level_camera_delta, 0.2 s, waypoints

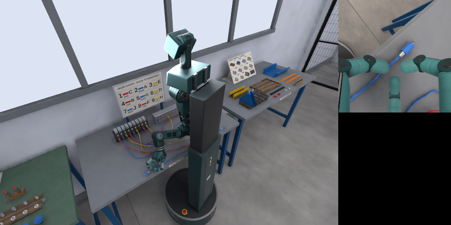R -197 1001 664, -49 83 -27, -79 -28 55, 21, tips 0 -19 137, 16 9 137, -16 9 137. Base. Camera 1030, -5 62 79, 100 8 0

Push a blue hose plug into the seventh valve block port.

R496501499500499500501t500499500i500500500m500500501 B500500500
